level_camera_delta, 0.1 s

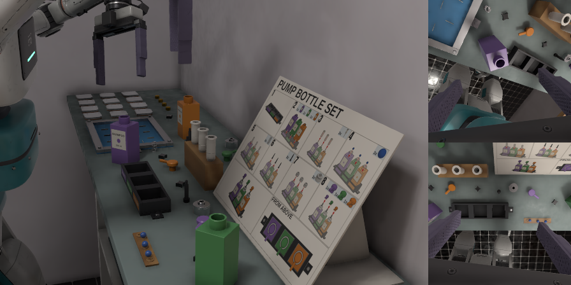R -64 177 1047, 0 100 0, 18 0 -98, 128. L -233 292 1328, 6 91 -42, 83 -28 -48, 128. Base. Camera 509, 1 33 94, 100 -2 0

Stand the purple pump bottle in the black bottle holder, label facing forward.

R500500500 L504502480505501504500 B500500500
